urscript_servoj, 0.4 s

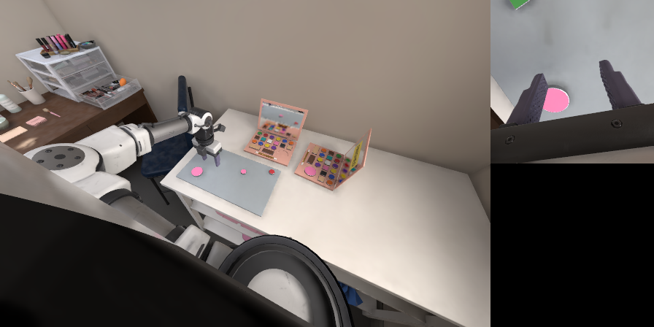R joints -94 105 108 102 -102 -69 2, 594 368 61, 1 0 -100, -8 -100 0, 62. Torso joints 616. Base. Camera 238 32 622, 56 27 -78, 43 -90 0
servoj([-1.6382, 1.8378, 1.8835, 1.7725, -1.7839, -1.2109, 0.0262])
rq_move(111)
set_torso([0.616])
set_base([0.000, 0.000, 0.0000])

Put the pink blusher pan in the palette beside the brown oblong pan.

servoj([-1.7615, 1.8040, 1.9043, 1.7458, -1.7509, -1.2011, 0.1836])
set_base([0.000, 0.000, 0.0002])
